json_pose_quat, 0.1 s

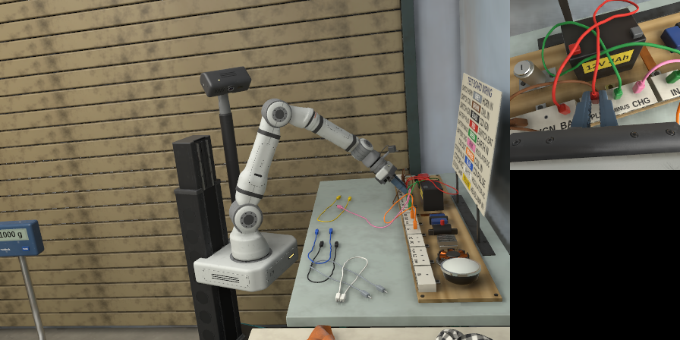R 565 351 891, 69 10 -72, 14 -99 0, 11. Base. Camera 1146 -1566 1534, -53 81 -25, 85 51 -12
{"arm": {"position": [0.565, 0.351, 0.891], "rotation": [0.027, -0.925, -0.065, -0.372], "gripper": 0.011}, "base": [0.000, 0.000, 0.000]}

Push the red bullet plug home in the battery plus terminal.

{"arm": {"position": [0.565, 0.351, 0.885], "gripper": 0.000}}
